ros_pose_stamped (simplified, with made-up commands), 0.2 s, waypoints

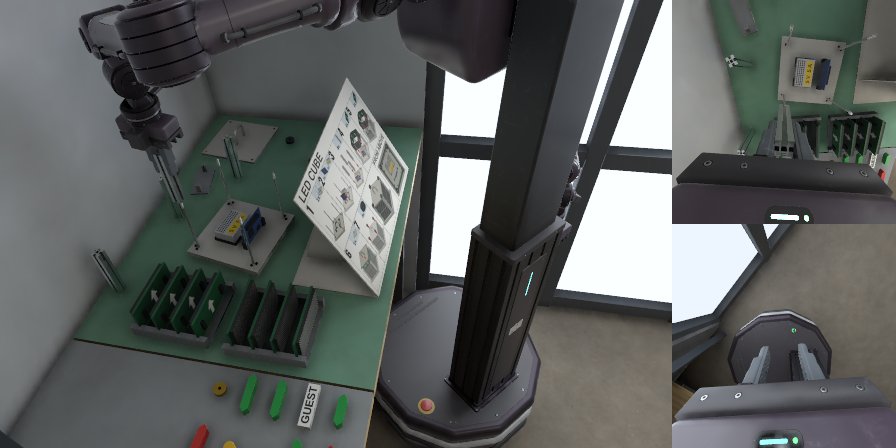R -40 -258 592, 0 0 -100, -100 0 0, 40. L 361 532 1080, 0 0 -100, -86 -50 0, 20. Base. Camera -521 695 1724, 59 -37 -72, -59 -80 -8
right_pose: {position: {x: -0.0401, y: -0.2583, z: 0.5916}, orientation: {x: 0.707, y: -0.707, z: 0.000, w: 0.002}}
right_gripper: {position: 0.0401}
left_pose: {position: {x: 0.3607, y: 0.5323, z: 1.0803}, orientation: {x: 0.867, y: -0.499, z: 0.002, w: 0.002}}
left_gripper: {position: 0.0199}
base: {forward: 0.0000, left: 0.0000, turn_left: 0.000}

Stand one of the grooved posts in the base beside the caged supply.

right_pose: {position: {x: -0.0399, y: -0.2585, z: 0.5910}, orientation: {x: 0.707, y: -0.707, z: 0.000, w: 0.002}}
left_pose: {position: {x: 0.3603, y: 0.5318, z: 1.0752}, orientation: {x: 0.867, y: -0.499, z: -0.001, w: -0.004}}
left_gripper: {position: 0.0004}
